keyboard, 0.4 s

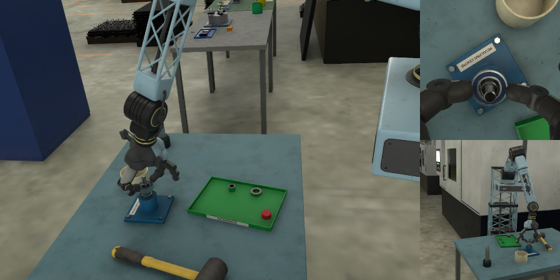R -247 645 933, -20 96 22, 70 -1 71, 38, tips 0 -33 159, 30 95 176, 0 29 160, -30 95 176. Camera 1591, -4 48 88, 100 9 0

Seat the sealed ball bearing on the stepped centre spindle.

> d1 f13 s1 l1 x15
